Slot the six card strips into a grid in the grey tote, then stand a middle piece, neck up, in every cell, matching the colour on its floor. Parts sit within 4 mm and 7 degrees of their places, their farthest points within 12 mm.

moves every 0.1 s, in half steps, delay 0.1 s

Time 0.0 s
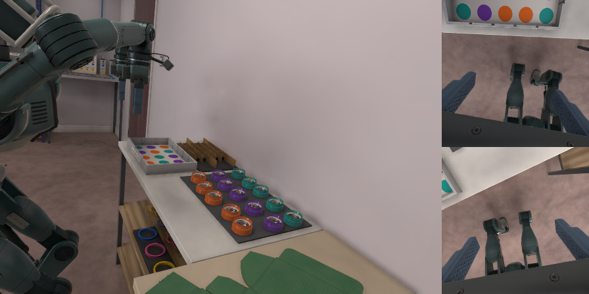C517 R439543465500600500532500405110e425501391 L404549539500600500531500405110e346508585

hold
B501500502
B502500509
B504500518
B506500527
B508501536
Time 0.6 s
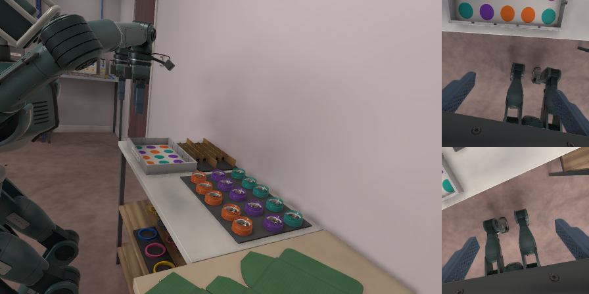C517 R440543468500600500535500406110e430501396 L402549541500600500534500406110e342508586

B510501544
B512501552
B514501559
B515502566
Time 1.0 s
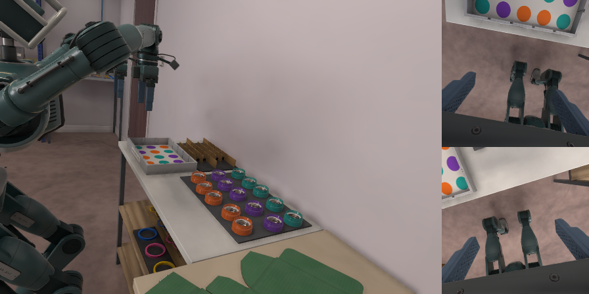C517 R442543484500600500547500412110e443501413 L395549551500600500546500411110e328508587

B517502571
B518502575
B518502579
B518502582
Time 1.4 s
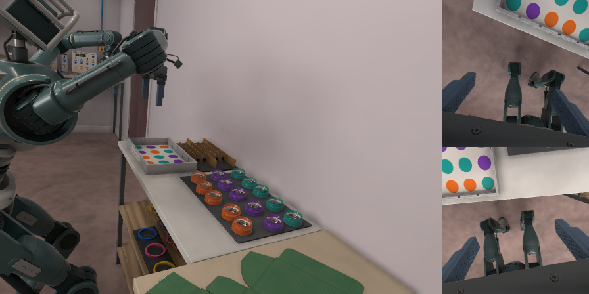C517 R441543509500600500565500424110e457501440 L381549565500600500564500423110e307508586

B519502584
B520502586
B520502585
B519502583
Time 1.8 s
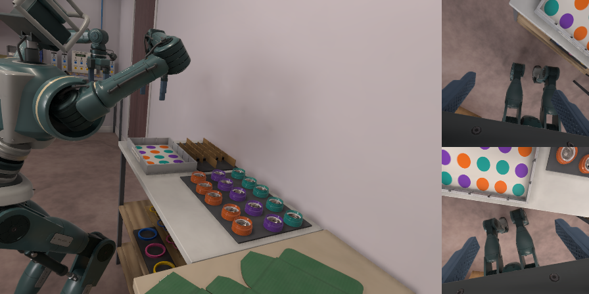C517 R433543538500600500581500442110e466501475 L361549577500600500581500441110e284508579

B519502581
B518502578
B517502574
B515502569
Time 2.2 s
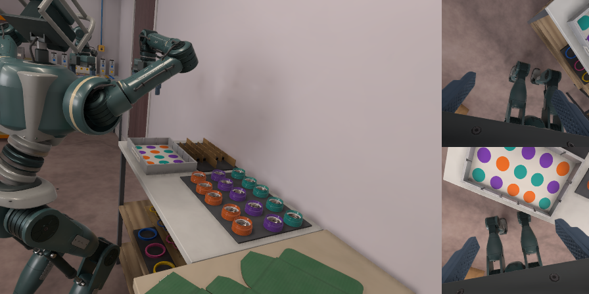C517 R420543562500600500593500463110e466501508 L341549583500600500592500462110e266508567

B514502563
B513501556
B512501549
B510500540
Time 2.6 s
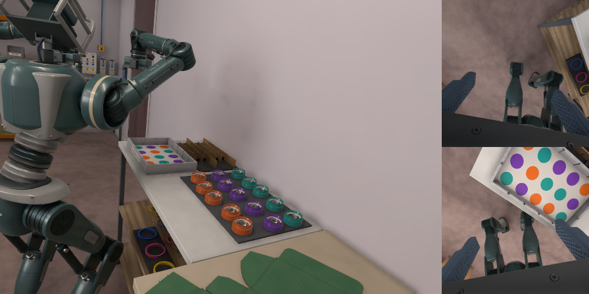C517 R405543578500600500598500480110e461501531 L324549585500600500598500479110e254508556

B507500532
B505500523
B503501515
hold
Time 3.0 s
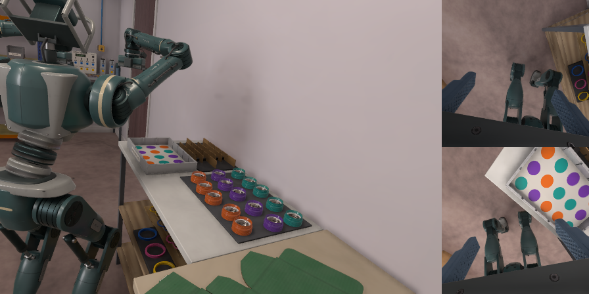C517 R398543584500600500599500488110e458501541 L316549584500600500599500487110e249508551

hold
hold
hold
hold
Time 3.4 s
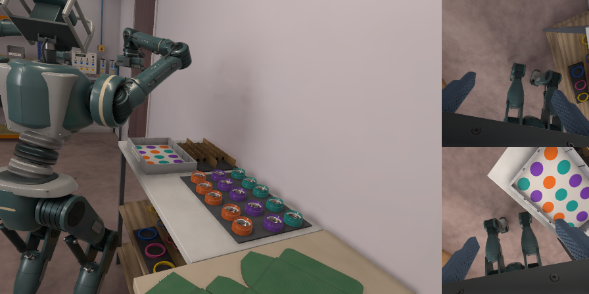C517 R397543585500600500599500489110e458501541 L315549584500600500599500488110e249508551

hold
R503502500500502500460
R511506501500510500460
R524514504500518500460
R538522505500528500460
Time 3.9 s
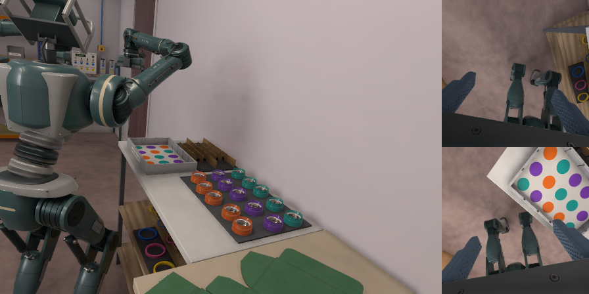C517 R399544585500600500599500484095e459501541 L315549584500600500599500488110e249508551

R548528504500536500460
R551528505500540500460
R550528508500540500460
R550528508500540500461e526510478
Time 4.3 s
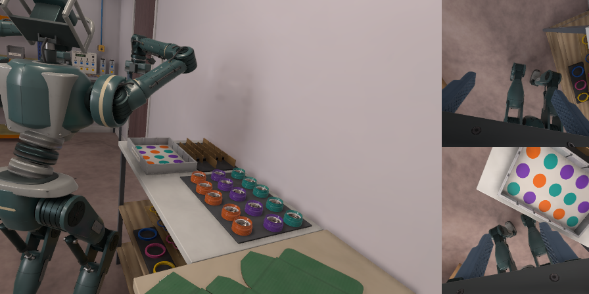C517 R408550586500600500591500459059e466505537 L315549584500600500599500488110e249508551

R552530506500540500500
R551528505500540500500
R551530505500540500500
R550530508500540500500
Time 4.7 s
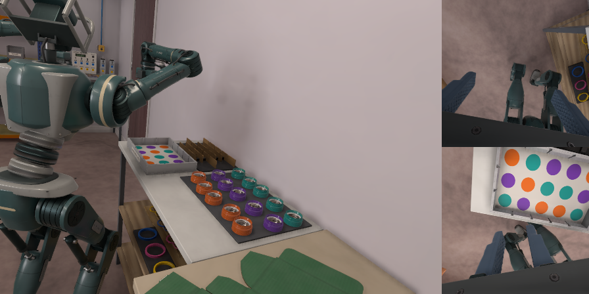C517 R419556587500600500576500435024e472508532 L315549584500600500599500488110e249508551

R550530508500538500500
R552530506499538498500
R551530505499540498500e517512480
R551528505500540500500e517512480
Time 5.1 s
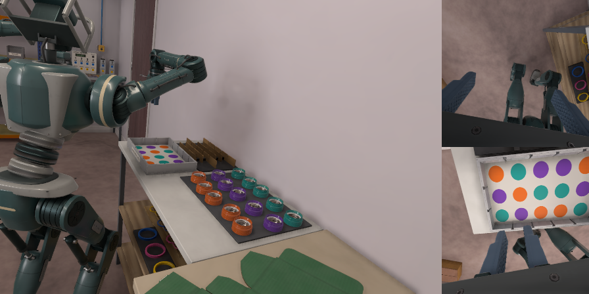C517 R430562589500600499554499416024e476512529 L315549584500600500599500488110e249508551

R549528506502540499500e517514480
R552530506500540500500e517516483
R552530506500540500500
R552528506500540500500
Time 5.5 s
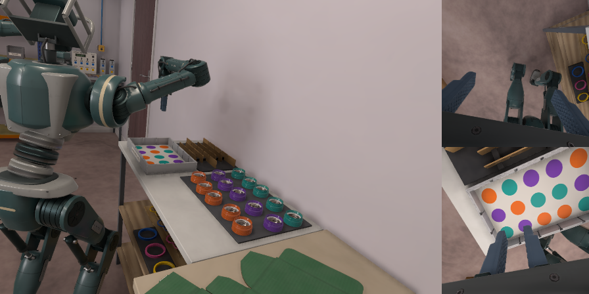C517 R440568590500600500527500404024e480515525 L315549584500600500599500488110e249508551

R550530508502540499500
R549528506500538500500e517528489
R551528505500538500500e516532492
R552530506499540498500
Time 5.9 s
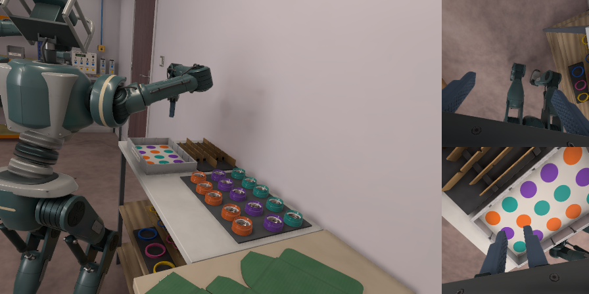C517 R451574591499600500499500400024e483521523 L315549584500600500599500488110e249508551

R552530506499540498500
R550528508502540499500e512526490
R551528505502540499500e512528490
R551530505500540500500
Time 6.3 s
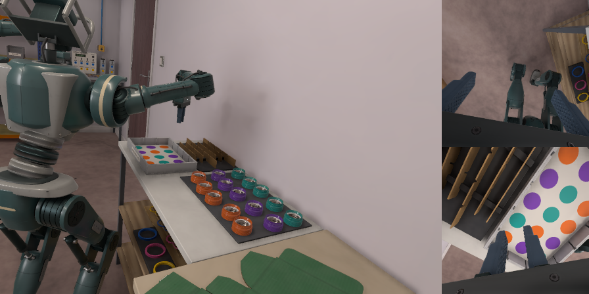C517 R462580593500600500470500405024e486526521 L315549584500600500599500488110e249508551

R552530506500540500500
R550530508500540500500
R551530505500538500500
R551528505502538499500
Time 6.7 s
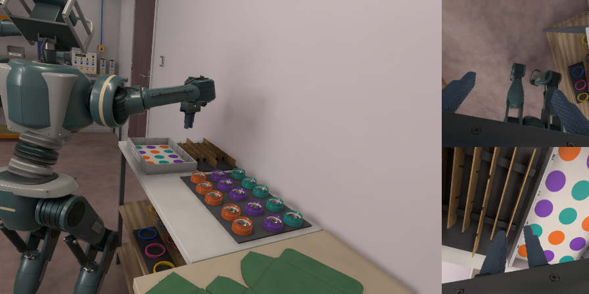C517 R473586594500600500444499417024e487529520 L315549584500600500599500488110e249508551

R552528506502540499500e506522498
R550530508500540500500
R549534506499538498500
R541536505500532497500
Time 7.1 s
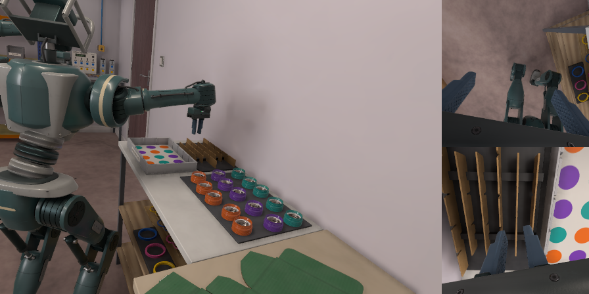C517 R483593595499600500423499437024e487533521 L315549584500600500599500488110e249508551

R534536503502526499500
R523534502500518500500
R511530501500510500500
R504518502
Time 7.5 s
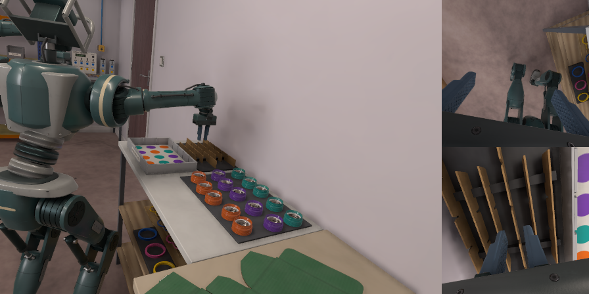C517 R489600596500600500413500451024e487535522 L315549584500600500599500488110e249508551

hold
R500500500
hold
R498504501
R495518504
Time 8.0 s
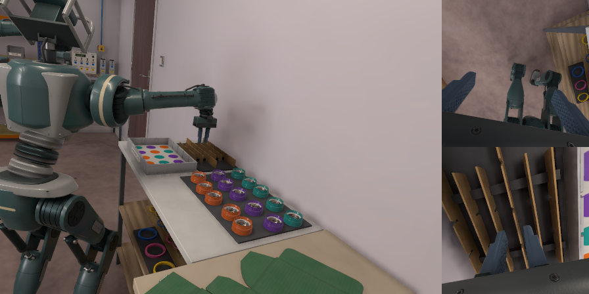C517 R490602596500600500413500451024e487535522 L315549584500600500599500488110e249508551

R492536509
R490546510
R494548508
R497540503
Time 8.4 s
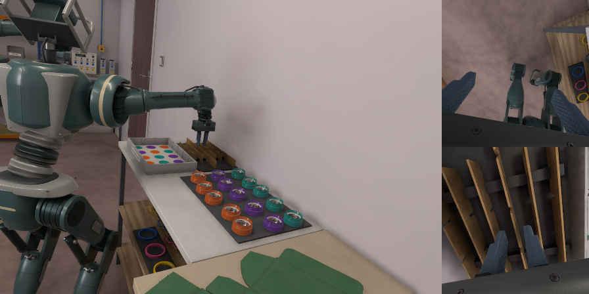C517 R488609598500600500413500451024e487538525 L315549584500600500599500488110e249508551

R498530501
R498516501
hold
hold
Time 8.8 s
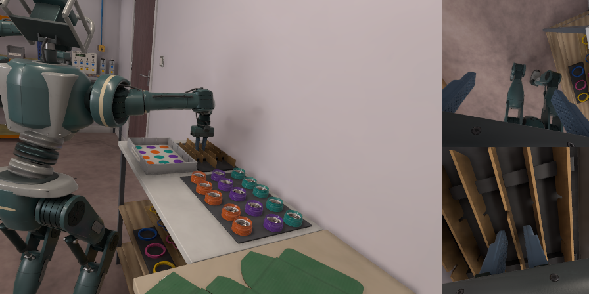C517 R488615598500600500413500451024e486539526 L315549584500600500599500488110e249508551

R500500500500500500475
hold
hold
hold
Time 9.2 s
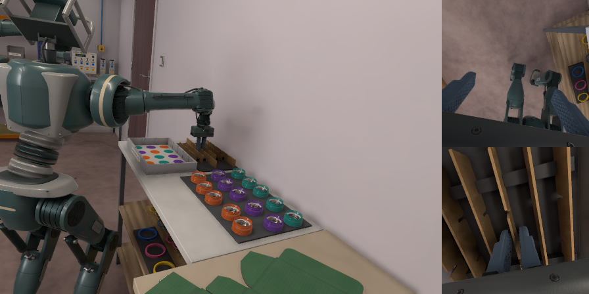C517 R488615598500600500413500451004e486539526 L315549584500600500599500488110e249508551

hold
hold
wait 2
R500476500
R499448498
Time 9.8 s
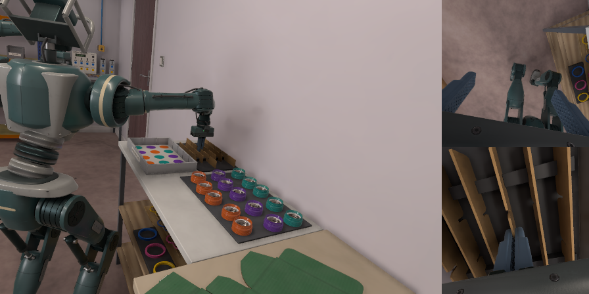C517 R488615598500600500413500451002e486539525 L315549584500600500599500488110e249508551

R486424493
R472418485e505470475
R446436469
R420462454
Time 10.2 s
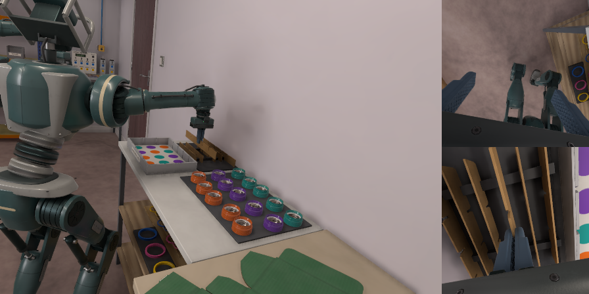C517 R484599596500600501413501451002e488534520 L315549584500600500599500488110e249508551

R408486446
R406496446
R404500447
R404498447
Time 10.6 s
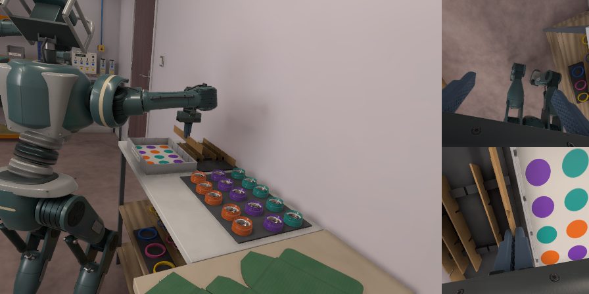C517 R465596585501600500413501451002e490534514 L315549584500600500599500488110e249508551

R404500444e502494490
R406500446e498490501
R414502452e498488507
R424506459
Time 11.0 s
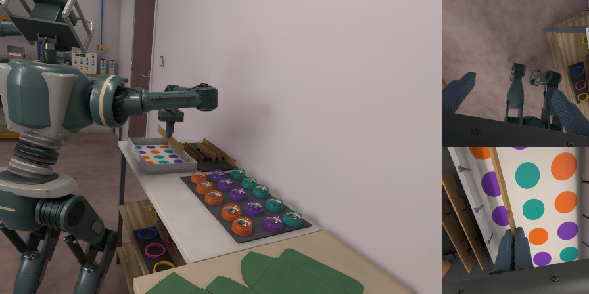C517 R445596574501600500413501451002e490533514 L315549584500600500599500488110e249508551

R442514468
R457520476
R476524486
R489524493
